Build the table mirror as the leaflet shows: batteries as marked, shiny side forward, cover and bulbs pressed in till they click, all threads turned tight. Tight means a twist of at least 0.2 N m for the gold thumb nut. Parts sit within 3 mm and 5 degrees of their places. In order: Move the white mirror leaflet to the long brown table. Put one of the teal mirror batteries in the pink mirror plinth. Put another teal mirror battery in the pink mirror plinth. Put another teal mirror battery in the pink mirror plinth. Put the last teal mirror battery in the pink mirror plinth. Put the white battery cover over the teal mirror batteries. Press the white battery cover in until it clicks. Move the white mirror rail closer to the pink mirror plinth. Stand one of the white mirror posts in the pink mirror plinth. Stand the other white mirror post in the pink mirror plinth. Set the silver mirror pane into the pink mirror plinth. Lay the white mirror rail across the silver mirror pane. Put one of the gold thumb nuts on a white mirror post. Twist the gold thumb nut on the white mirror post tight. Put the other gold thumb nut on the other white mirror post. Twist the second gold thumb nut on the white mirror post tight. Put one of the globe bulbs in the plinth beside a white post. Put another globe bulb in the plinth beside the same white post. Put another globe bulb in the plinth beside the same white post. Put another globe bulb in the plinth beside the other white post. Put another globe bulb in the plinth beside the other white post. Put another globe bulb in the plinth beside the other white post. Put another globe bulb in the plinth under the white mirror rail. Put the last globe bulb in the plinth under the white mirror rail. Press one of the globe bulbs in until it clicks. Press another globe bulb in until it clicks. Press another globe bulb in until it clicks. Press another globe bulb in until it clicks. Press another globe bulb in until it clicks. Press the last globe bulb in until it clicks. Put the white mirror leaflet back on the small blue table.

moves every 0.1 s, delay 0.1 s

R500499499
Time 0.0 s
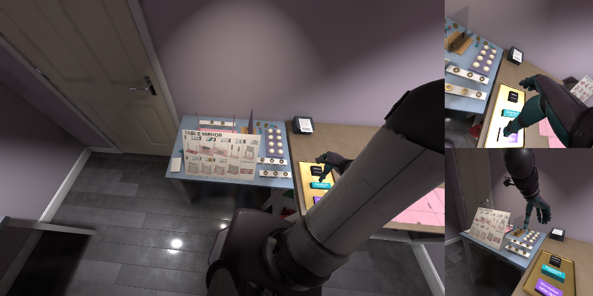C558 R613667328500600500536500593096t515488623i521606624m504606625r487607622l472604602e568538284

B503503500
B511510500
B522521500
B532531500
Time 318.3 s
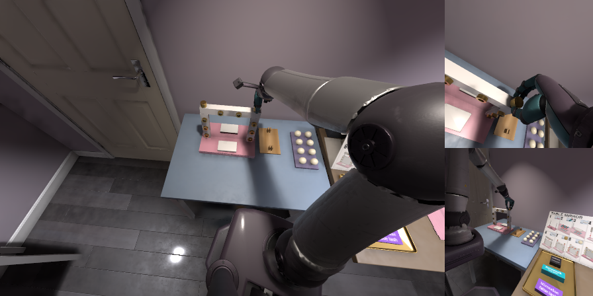C558 R538622377500600500516500599018t515529624i523562625m506562625r490542556l478541551e545530271

R501496498500508500500
R501496498500515500500
R501496498500521500500
R501496498500524500500
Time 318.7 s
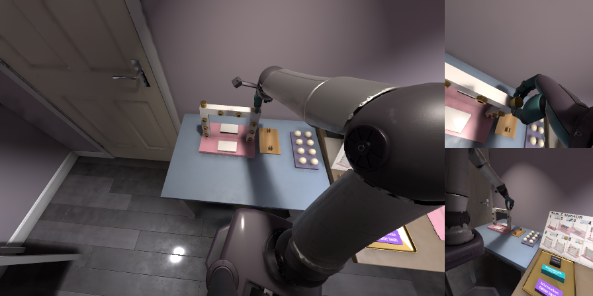C558 R538622377500600500526500597018t515529624i524562625m506563625r490543556l478541551e542531271

R500496498500525500500
R500496498501526499500
R500496498501526499500
R500496498500526499500
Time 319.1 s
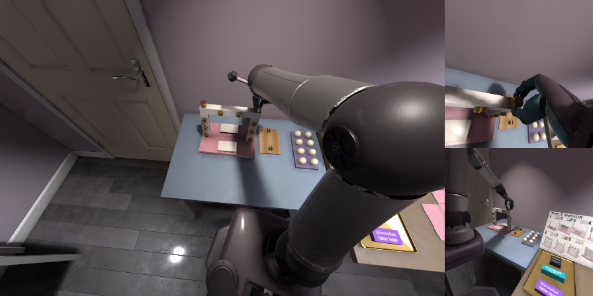C558 R537622377500600500553500585018t515530624i524562625m506563625r490543556l478541551e537532273

R500496499500526500500
R501496499500526500500
R500496498500526500500
R500496498500526500500
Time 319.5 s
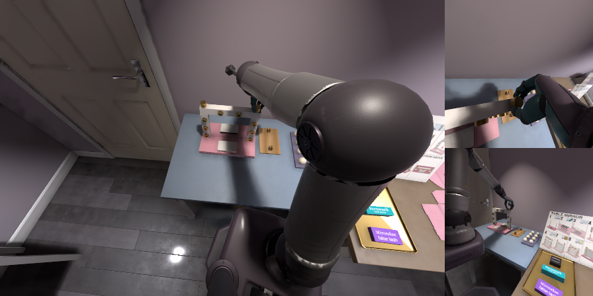C558 R538622377500600500575500566018t515529624i524562625m506563625r490543556l478541551e532534277

R500497498500526500500
R500496498500521500500
R500496498500513500500
hold
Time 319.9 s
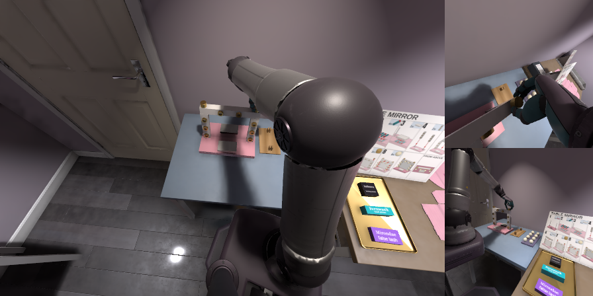C558 R538622377500600500590500543018t515530624i524562625m506563625r490543556l478541551e528537281

Rt503527490m499483492
hold
hold
R500497498t501514496i499493498m500491496
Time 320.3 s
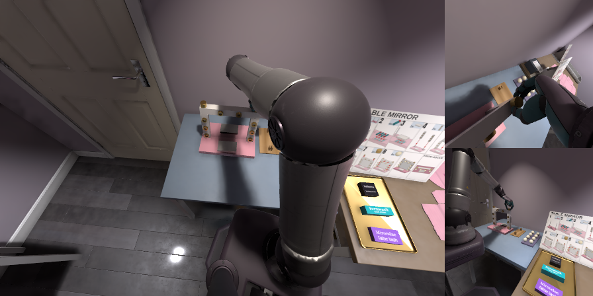C558 R537622377500600500592500540018t515530624i524562625m506563625r490543556l478541551e528537281

Rt500499500i500499500m501500500
R500498498t500498500i500502500m500502500
R500498499500497500500t500496500i500504500m500504500
R501499499500486500500t500493500i500508500m499507499r500499502l500499501
R501500499500473500500i500508500m500508499r500497503l501498505
